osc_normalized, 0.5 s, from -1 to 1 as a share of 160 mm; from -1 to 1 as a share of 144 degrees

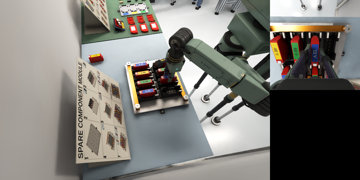R 559 57 961, 0 1 -100, 0 100 1, 21. Base. Camera 806 451 1596, -8 -48 -87, -98 19 -2

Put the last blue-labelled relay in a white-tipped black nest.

[-0.008, -0.001, -0.061, 0.000, 0.000, 0.000, 0.48, 0.000, 0.000, 0.000]
